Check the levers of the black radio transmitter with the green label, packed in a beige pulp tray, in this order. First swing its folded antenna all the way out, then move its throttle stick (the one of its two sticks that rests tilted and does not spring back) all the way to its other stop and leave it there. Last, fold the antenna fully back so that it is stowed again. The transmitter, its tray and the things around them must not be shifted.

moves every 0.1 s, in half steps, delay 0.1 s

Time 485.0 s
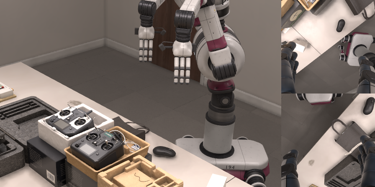C526 R513710801500600500498500400126t500425645i523574647m500574647r477574647e551643871 L547692699500600500502500600126t500576645i523426647m500426647r477426647e574630774

hold
L486504493497506502500e484506501
L464510478491516504500e460518501
L438520462486522504500e440526492
L422530448484522506500e440524475
L415534441486524507500e453516462
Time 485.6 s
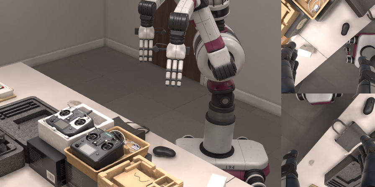C526 R513710801500600500498500400126t500425645i523574647m500574647r477574647e551643871 L536695692497600492515508599126t500576645i523426647m500426647r477426647e563634772

L414536440486524507500
L412536441484524508500
L411536442484524508500
L412534443484524508500
L413536442484522508500
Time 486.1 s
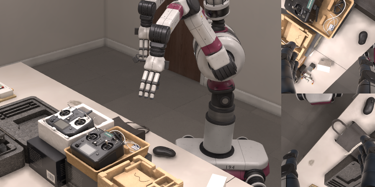C526 R513710801500600500498500400126t500425645i523574647m500574647r477574647e551642871 L513705676488597481535522591126t500576645i523426647m500426647r477426647e554638759

L415536444484524508500
L415536444485524510500e467530450
L416536446485524510500
L416536446484524508500
L417536447484524508500
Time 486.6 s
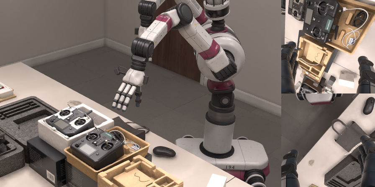C526 R513710801500600500498500400126t500425645i523574647m500574647r477574647e551642871 L493713663478594473550534580126t500576645i523426647m500426647r477426647e546645748

L417536447484524508500
L427532455484524508500
L440524468484524508500
L462512482488518508500
L483502492
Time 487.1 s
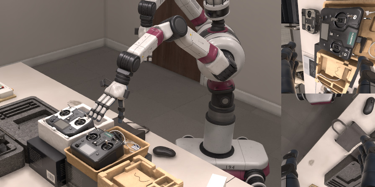C526 R513710801500600500498500400126t500425645i523574647m500574647r477574647e551642871 L473721652466588467563547561126t500576645i523426647m500426647r477426647e540655734

L496500498498502504500
hold
hold
L504524495499498498500
L506550491
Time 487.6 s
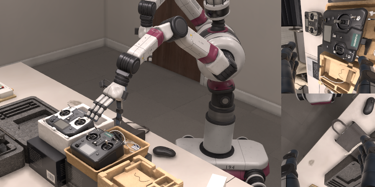C526 R513710801500600500498500400126t500425645i523574647m500574647r477574647e551642871 L473722651465587466563549560126t500576645i523426647m500426647r477426647e540655734

L507562488
L508558490
L507550493
L505540497
L503530501
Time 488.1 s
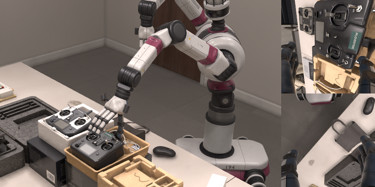C526 R513710801500600500498500400126t500425645i523574647m500574647r477574647e551642871 L475736649466587466563549560126t500576645i523426647m500426647r477426647e538659730

L502520503
L506510506
L510504508
L512506511
L512508514
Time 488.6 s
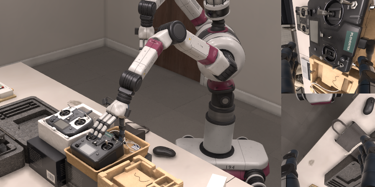C526 R513710801500600500498500400126t500425645i523574647m500574647r477574647e551642871 L477740650466587465563549560126t500575645i523426647m500426647r477426647e539658731

L513506520
L513502527
L511498531500498500500
L507496532t500501499
L501496531
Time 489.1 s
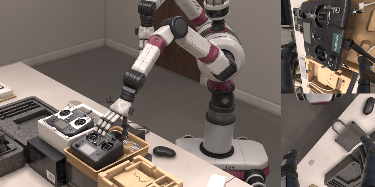C526 R513710801500600500498500400126t500425645i523574647m500574647r477574647e551642871 L479741656466587465563549561126t500575645i523426647m500426647r477426647e540655734

L496496527t500502499
L494498521
L494500513
Lt500501500
hold
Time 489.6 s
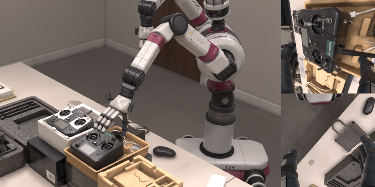C526 R513710801500600500498500400126t500425645i523574647m500574647r477574647e551642871 L479740662466587465563549561126t500576644i523426647m500426647r477426647e540653739

hold
L500480500498500504500
L498460497494500506500
L487440492493500507500t500499500
L470434484493500507500
L445440475493500507500
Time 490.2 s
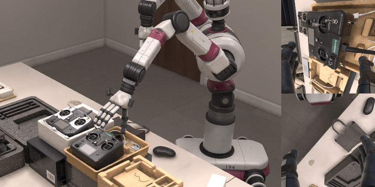C526 R513710801500600500498500400126t500425645i523574647m500574647r477574647e551642871 L477731661462584462561554558126t500576645i523426647m500426647r477426647e542650741

L425454466493498507500
L414474461493498507500
L410492462493500507500
L409506465492500510500e458580463
L413514467492500510500e464588457
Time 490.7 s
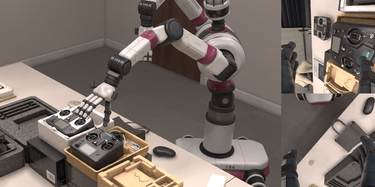C526 R513710801500600500498500400126t500425645i523574647m500574647r477574647e551642871 L458722653459580457558559556126t500576645i523426647m500426647r477426647e535661736

L427520474492502510500e472578458
L447522478492502510500
L471526488
L487524499498500504500
L504514507
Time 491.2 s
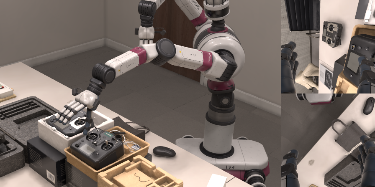C526 R513710801500600500498500400126t500425645i523574647m500574647r477574647e551642871 L442727646453575453554566552126t500576645i523426647m500426647r477426647e528680727

L513504513
L517494518
L518492519
L518494519
L517500515t500503499
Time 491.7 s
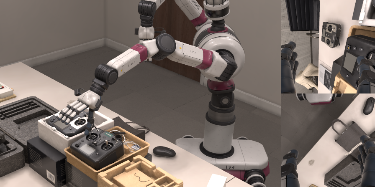C526 R513710801500600500498500400126t500425645i523574647m500574647r477574647e551642871 L444728650452574453553567552126t500573646i523426647m500426647r477426647e529674732

L513500513t500504499
L511500509
hold
hold
hold
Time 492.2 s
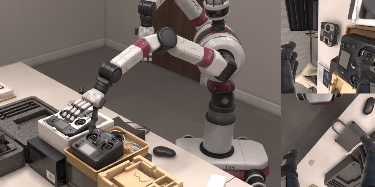C526 R513710801500600500498500400126t500425645i523574647m500574647r477574647e551643871 L448728653453574453553567552126t500576645i523426647m500426647r477426647e530669736

L494492494504500495500
L493482490507500493500
L511476498509500492500t500500499
L535476513509500492500t500499500
L557482532509500492500
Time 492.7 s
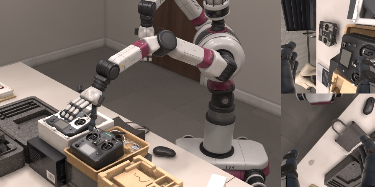C526 R513710801500600500498500400126t500425645i523574647m500574647r477574647e551643871 L449725652457579457556561555126t500576645i523426647m500426647r477426647e531668734

L572496543508500490500
L578520549508500490500
L578540549509500489500
L564558542509498489500e513476527
L546566529511498491500e499498513
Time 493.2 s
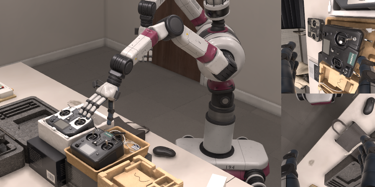C526 R513710801500600500498500400126t500425645i523574647m500574647r477574647e551643871 L466727662462584462560554559126t500576645i523426647m500426647r477426647e537655743

L527560518
L517544508
L519524497
L524508486
L524502479
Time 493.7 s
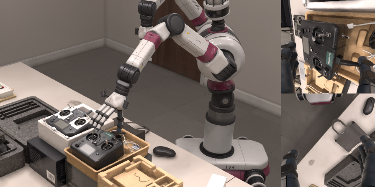C526 R513710801500600500498500400126t500425645i523574647m500574647r477574647e551643871 L475740666466587466562549562126t500576645i523426647m500426647r477426647e538654743

L524500472
L519502468
L513502465
L504504463
L498504465
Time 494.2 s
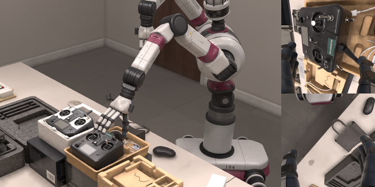C526 R513710801500600500498500400126t500425645i523574647m500574647r477574647e551643871 L479740658466588466562548562126t500576645i523426647m500426647r477426647e540654736

L497504473
L495504482
hold
hold
hold
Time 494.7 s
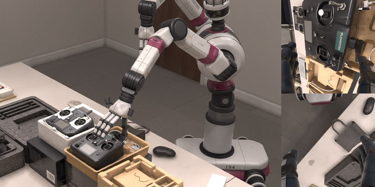C526 R513710801500600500498500400126t500425645i523574647m500574647r477574647e551643871 L479741653466588466562548562126t500576645i523426647m500426647r477426647e540656732

L501490502
L503474505
L504450507
L506430508
L509416513
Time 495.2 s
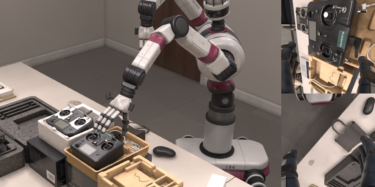C526 R513710801500600500498500400126t500425645i523574647m500574647r477574647e551643871 L479734654466587466562549562126t500576645i523426647m500426647r477426647e541654734

L514408522e518468541
L521406527499500498500e523466545
L521410532e527466540
L519430526e526472531
L514450517e517482522
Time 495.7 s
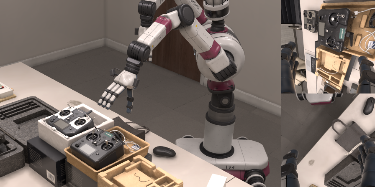C526 R513710801500600500498500400126t500425645i523574647m500574647r477574647e551643871 L484710661466587465562549561126t500576645i523426647m500426647r477426647e547645744

L508476509
hold
hold
hold
hold
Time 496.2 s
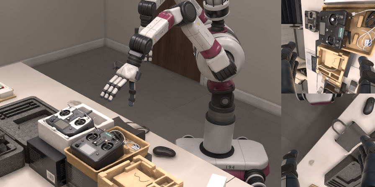C526 R513710801500600500498500400126t500425645i523574647m500574647r477574647e551643871 L485706662466587465562548561126t500576645i523426647m500426647r477426647e550642747

hold
hold
hold
hold
hold
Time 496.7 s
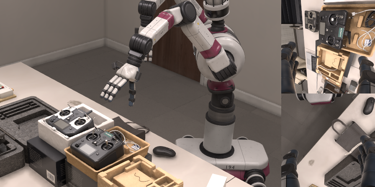C526 R513710801500600500498500400126t500425645i523574647m500574647r477574647e551643871 L485706662466587465562548561126t500576645i523426647m500426647r477426647e550642747

done
